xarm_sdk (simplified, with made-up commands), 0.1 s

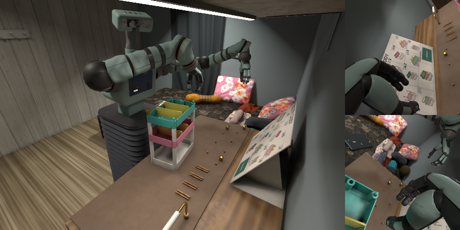R 475 -39 1147, -1 0 -100, 16 99 0, 30, tips 13 18 104, 18 61 105, 4 61 105. L 592 308 1125, 5 -8 -100, -58 81 -9, 30, tips 13 -18 104, 18 -61 105, 3 -61 105. Base. Camera 815 -661 1374, -53 72 -44, 81 59 -2
right.set_servo_cartesian([474.7, -38.7, 1146.8, -179.8, -0.3, 170.7])
right.set_gripper_position(317)
right.move_thumb(12.7, 18.1, 104.4)
right.move_index(18.2, 60.7, 105.1)
right.move_middle(3.9, 60.8, 104.7)
left.set_servo_cartesian([591.7, 307.6, 1125.5, -174.8, -0.2, -144.2])
left.set_gripper_position(319)
left.move_thumb(13.0, -17.9, 104.1)
left.move_index(18.2, -60.7, 105.3)
left.move_middle(3.2, -60.7, 104.9)
base.move(0.0, 0.0, 0.0)

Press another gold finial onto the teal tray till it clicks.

right.set_servo_cartesian([472.1, -42.1, 1147.8, -180.0, -0.2, 170.8])
right.set_gripper_position(314)
right.move_thumb(12.8, 18.2, 104.4)
right.move_index(18.2, 61.4, 105.1)
left.set_servo_cartesian([589.1, 304.2, 1127.8, -174.9, -0.1, -144.2])
left.set_gripper_position(321)
left.move_thumb(13.1, -17.8, 104.1)
left.move_index(18.1, -61.8, 105.1)
left.move_middle(3.2, -60.4, 104.6)
base.move(0.8, -0.2, 0.0)
